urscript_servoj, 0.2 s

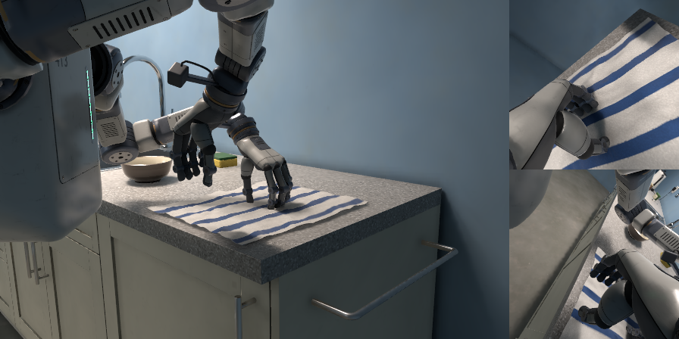R joints 111 -4 -107 97 -37 46 121, 227 166 1019, 0 0 -100, -71 71 0, 50, tips 15 14 124, 21 79 125, 4 80 125, -12 80 122, -28 82 110. L joints -19 51 32 112 83 -81 -42, 338 339 925, 0 0 -100, -72 69 -1, 51, tips 15 -14 124, 21 -80 125, 4 -79 125, -12 -80 122, -28 -82 110. Torso joints 605. Camera 344 -597 1182, -2 98 -20, 100 2 -2
servoj([1.9320, -0.0770, -1.8639, 1.6851, -0.6466, 0.7966, 2.1110]) # right
rq_move(122) # right
set_thumb([0.015, 0.014, 0.124]) # right
set_index([0.021, 0.079, 0.125]) # right
set_middle([0.004, 0.080, 0.125]) # right
set_ring([-0.012, 0.080, 0.122]) # right
set_little([-0.028, 0.082, 0.110]) # right
servoj([-0.3352, 0.8891, 0.5516, 1.9527, 1.4448, -1.4151, -0.7410]) # left
rq_move(121) # left
set_thumb([0.015, -0.014, 0.124]) # left
set_index([0.021, -0.080, 0.125]) # left
set_middle([0.004, -0.079, 0.125]) # left
set_ring([-0.012, -0.080, 0.122]) # left
set_little([-0.028, -0.082, 0.110]) # left
set_torso([0.605])

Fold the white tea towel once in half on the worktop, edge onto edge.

servoj([1.9058, -0.1122, -1.8576, 1.6529, -0.6736, 0.7957, 2.1300]) # right
set_little([-0.027, 0.082, 0.110]) # right
servoj([-0.3095, 0.9275, 0.5668, 1.9543, 1.4756, -1.4471, -0.7066]) # left
rq_move(118) # left
set_index([0.020, -0.081, 0.125]) # left
set_middle([0.004, -0.082, 0.125]) # left
set_ring([-0.012, -0.079, 0.122]) # left
set_little([-0.027, -0.082, 0.110]) # left
